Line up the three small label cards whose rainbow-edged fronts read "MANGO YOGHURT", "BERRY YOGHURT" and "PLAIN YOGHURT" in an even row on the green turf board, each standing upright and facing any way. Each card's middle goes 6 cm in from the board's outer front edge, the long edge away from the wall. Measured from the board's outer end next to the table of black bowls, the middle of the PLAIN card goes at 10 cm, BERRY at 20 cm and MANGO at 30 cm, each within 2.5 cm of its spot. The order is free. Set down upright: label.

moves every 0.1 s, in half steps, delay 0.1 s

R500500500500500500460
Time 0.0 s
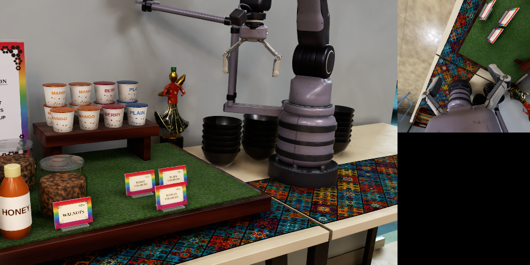C514 R529527495501600500403500523092

R493508496500504500460
R484520488500510500460
R470536481500518500460
R457552471500526500460
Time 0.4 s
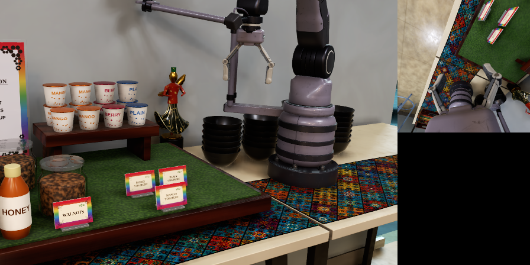C514 R525532493501600500405500530068

R446566465500532500466
R439572461500536500500
R439572461499536502500
R438574460499536502500
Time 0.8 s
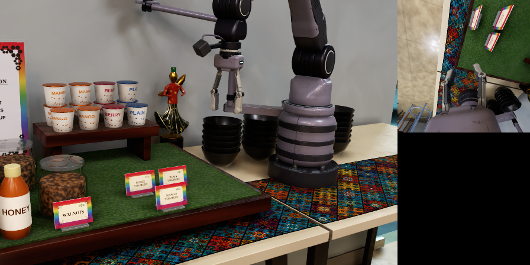C514 R513546485501600501415500553034

R438574460499536502500
R438574460497536501500
R441570462497536501500
R445566464500534500500
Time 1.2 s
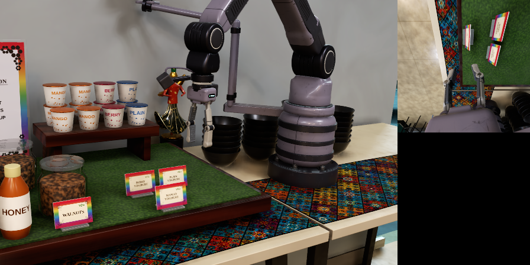C514 R499564475500600500434500575034

R451558468500528500500
R459548475500524500500
R471534482499518502500
R484522488499510502500
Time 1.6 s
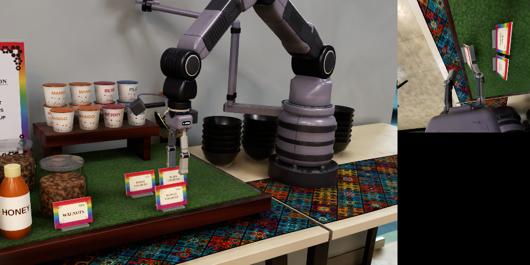C514 R492572470500600500446500584034

R492512493500504500500
R497504498500502500500
hold
hold
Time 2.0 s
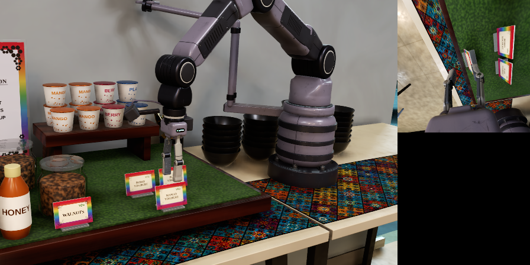C514 R491574470500600500448500586034

R500500500498500499500
R500506509490500494500
R499512518479498488500
R499516522472498484500
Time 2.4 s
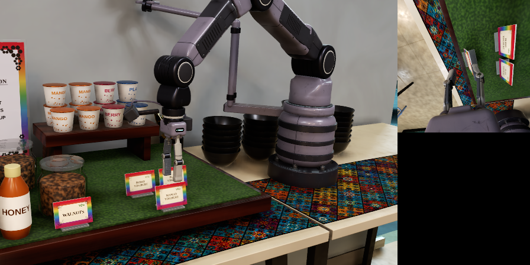C514 R490575471504600492448509585034

R500520521472500484500
R499530513483500490500
R502540504493500496466
R504536498
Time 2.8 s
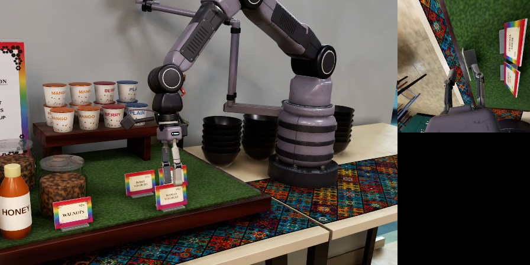C514 R491582474512597479449524583032

R504524498
R502512497
hold
R500500500
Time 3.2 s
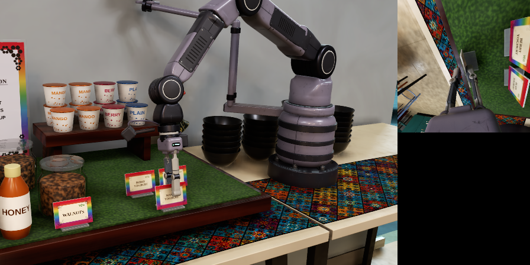C514 R491585474512597479449524583005

hold
hold
R500498500
R498488499
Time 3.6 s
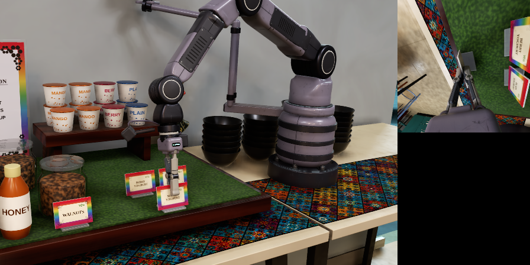C514 R491584474512597479449524583001

R497478501
R496472500
R491470500
R489476499
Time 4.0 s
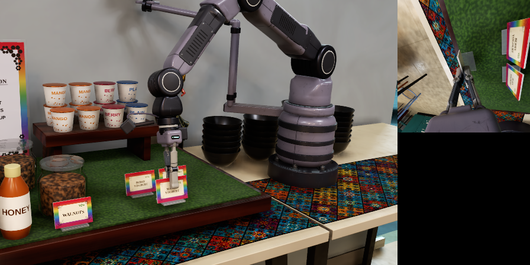C514 R490579474512597479449524583001

R493486501
R496492500
hold
hold
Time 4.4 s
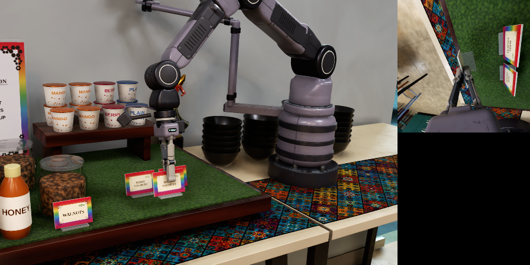C514 R489577474512597479449524583001

hold
R487502499
R468504500
R453510501
R449516501
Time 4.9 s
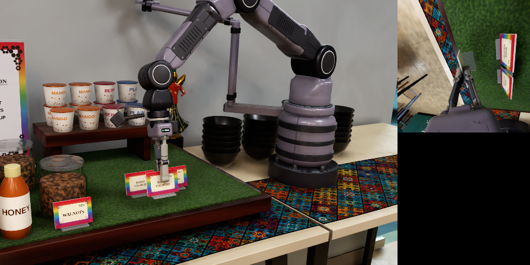C514 R482578473513597479449524583001

R461524501
R477530501
R491526500
R496518500500500500521
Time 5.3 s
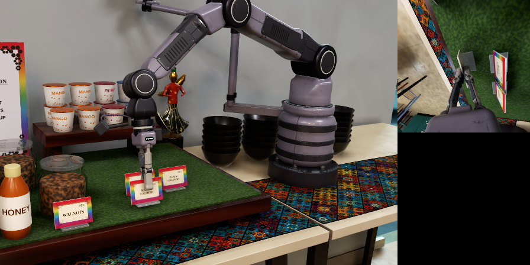C514 R477583473512597479449524583001

R500510500
hold
hold
hold
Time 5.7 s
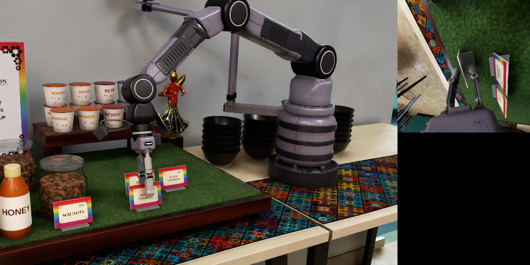C514 R477585473513597479449524583027

hold
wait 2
R498486503
R496470507
R492450514
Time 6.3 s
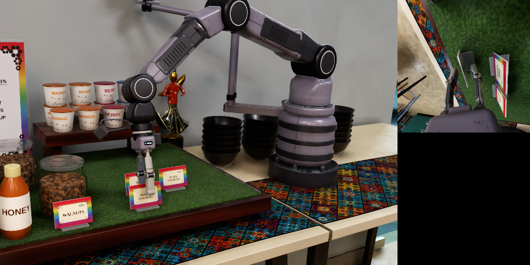C514 R477581474512597479449524583027

R489440524
R488456541500498500500
R488480558500498500507
R488498558
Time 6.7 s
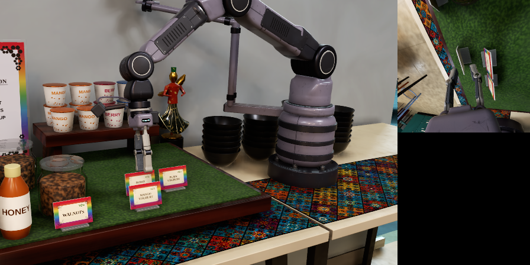C514 R475573481513597479449524582027

R490504547
R492506535
R494504522
R499502511
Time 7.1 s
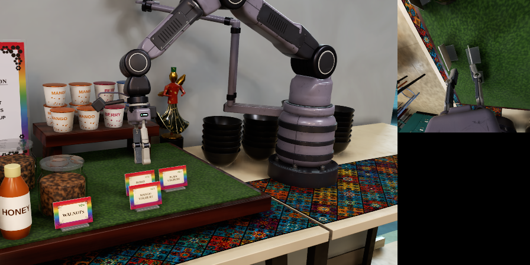C514 R472573490513597479449525582027

hold
hold
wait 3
R499516502
R498532503500502500493
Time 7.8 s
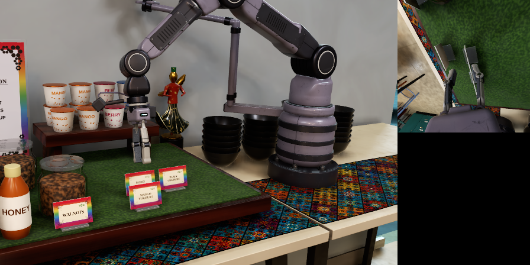C514 R472575491513597479449524582034

R500542500
R502540497500500500467
R501532494
R503522495
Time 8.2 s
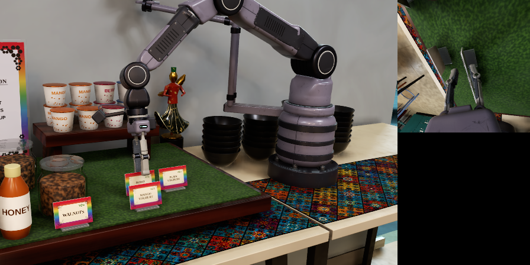C514 R472583490513597479449524583014

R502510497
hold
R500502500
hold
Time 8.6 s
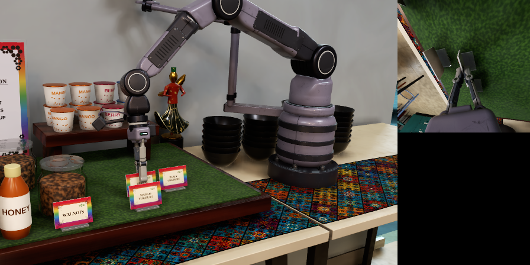C514 R473584490513597479449524582001

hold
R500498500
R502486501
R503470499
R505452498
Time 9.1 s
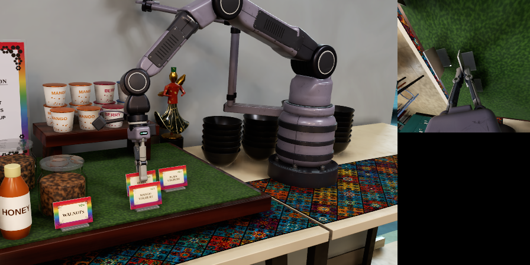C514 R473581490513597479449524583001

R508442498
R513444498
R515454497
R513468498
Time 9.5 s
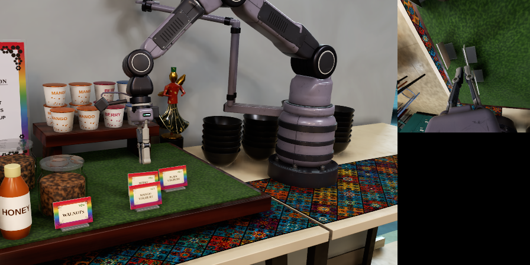C514 R475570489512597479449524582000

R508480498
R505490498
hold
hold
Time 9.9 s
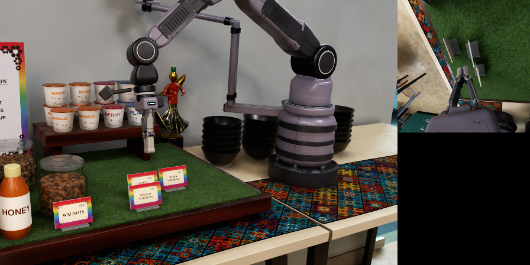C514 R477567489513597479449524582000

R496514500500502500534
R488528500500504500500
R488530500500504500500
R491524500
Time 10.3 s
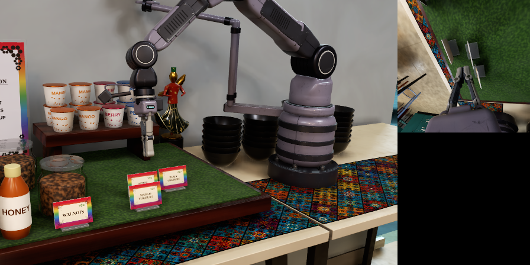C514 R475571489512597479450524583007

R496512500500502500500
R497504501
hold
hold
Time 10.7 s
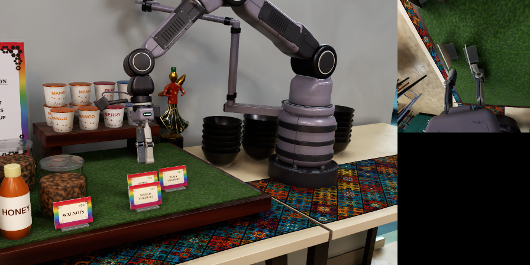C514 R474573489512597479452524584034

R496518502
R494536503500500500493
R497544501
R502542497500500500467
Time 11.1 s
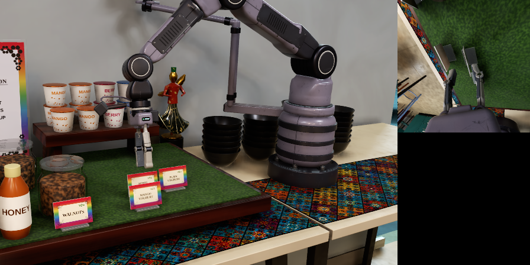C514 R474579489512597479452524584027

R503534495
R503524495
R500512496
hold
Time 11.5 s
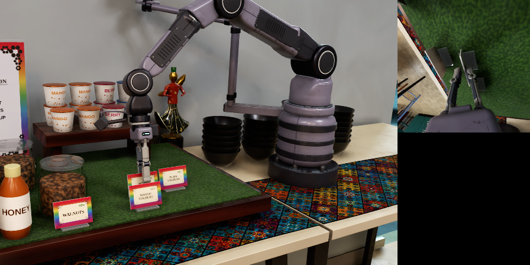C514 R474584489512597479451524584002

hold
hold
hold
R500498500
R500486500
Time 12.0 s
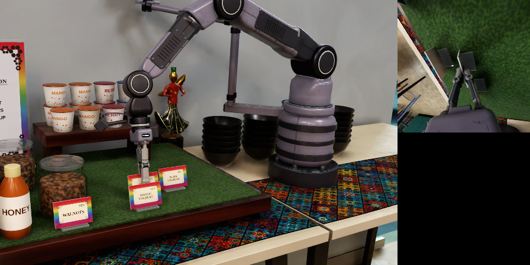C514 R474584488512597479451524584001

R502470501
R504452500
R508442498
R513444498
